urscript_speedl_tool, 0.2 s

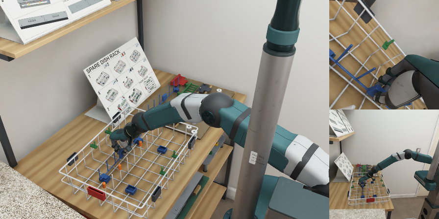R -175 941 1016, 4 99 12, -85 -3 52, 7, tips 16 34 125, 24 55 126, 6 56 125. Base. Camera 998, 0 58 81, 100 0 0

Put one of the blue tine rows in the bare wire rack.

speedl(in_tool([0.000, 0.000, 0.000, 0.00, 0.00, 0.00]), a=5)
rq_move(255)
set_thumb([-0.018, -0.076, 0.032])
set_index([0.010, 0.045, 0.019])
set_middle([0.003, 0.039, 0.019])
set_base([0.000, 0.000, 0.00])
